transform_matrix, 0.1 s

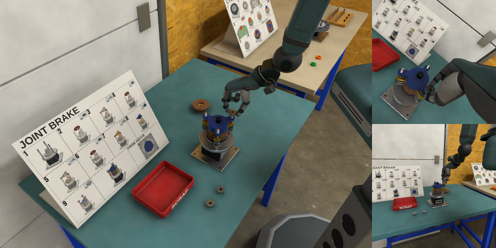R 227 426 183, -12 11 -99, 59 81 2, 11, tips 15 28 124, 15 64 125, 7 45 63. Base. Camera -464 642 790, 73 -7 -69, -10 -100 0
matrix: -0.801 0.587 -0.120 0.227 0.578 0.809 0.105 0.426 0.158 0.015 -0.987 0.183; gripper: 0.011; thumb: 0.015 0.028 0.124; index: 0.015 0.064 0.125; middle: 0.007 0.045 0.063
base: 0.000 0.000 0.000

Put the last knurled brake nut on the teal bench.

matrix: -0.796 0.594 -0.119 0.231 0.585 0.804 0.106 0.422 0.158 0.015 -0.987 0.199; gripper: 0.000; thumb: 0.015 0.035 0.122; index: 0.016 0.058 0.123; middle: 0.007 0.045 0.064
